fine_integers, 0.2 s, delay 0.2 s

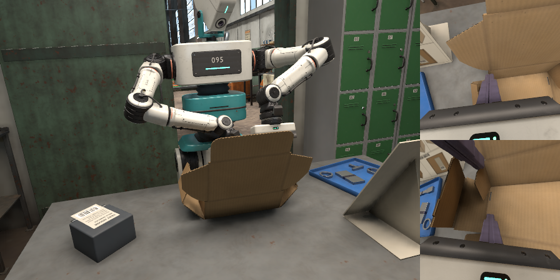R 442 53 19, 49 35 -80, -2 -91 -42, 0. L 559 66 99, 38 -4 -93, -4 -100 3, 0. Base. Camera 1278 -293 460, -94 20 -28, 23 97 -6
44165,5295,1861,-26394,1833,-6875,0,55870,6558,9906,30482,-471,5969,0,0,0,0

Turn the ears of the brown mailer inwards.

44197,5097,551,-26580,1890,-6693,36,52155,6760,8166,30828,-556,3681,500,19,-3,-1
